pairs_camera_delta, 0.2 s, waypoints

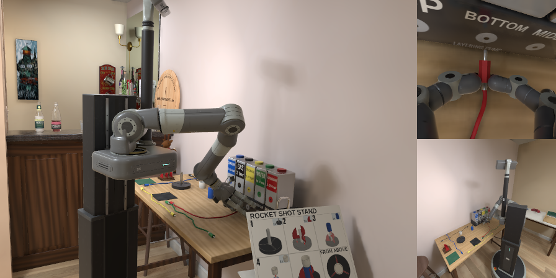R 157 361 1622, 65 74 19, 47 -18 -87, 8, tips 0 -19 158, 30 98 175, 0 12 161, -30 94 177. Base. Camera 622, 5 -99 -15

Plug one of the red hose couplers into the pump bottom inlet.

position x=+5 y=-1 z=+3 rotation rx=-0.1 ry=+1.0 rz=+0.2 grip=-8 thumb thumb_x=+0 thumb_y=+9 thumb_z=-5 index index_x=+0 index_y=-5 index_z=+2 middle middle_x=+0 middle_y=-15 middle_z=-8 ring ring_x=+0 ring_y=-4 ring_z=+1 | base forward=+0 left=+0 turn_left=+0.0
